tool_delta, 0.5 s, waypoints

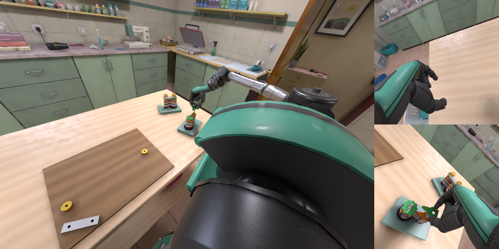R 89 358 608, -4 100 -8, -88 0 47, 8, tips 15 31 124, 15 64 125, 7 44 66, -10 42 58, -22 41 53. L -577 297 -111, 12 97 22, 87 0 -49, 31, tips 15 -15 124, 15 -79 125, 6 -44 74, -10 -40 66, -21 -39 60. Base. Head -61 36. Camera 1298, 7 63 77, 99 -12 0

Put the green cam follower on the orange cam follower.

R498500525500500500492t501507498i501493498m500500501r500500500l501499501 L500500500500500500501i500500501m500500500r500500500l500500500 B500499500 E501500
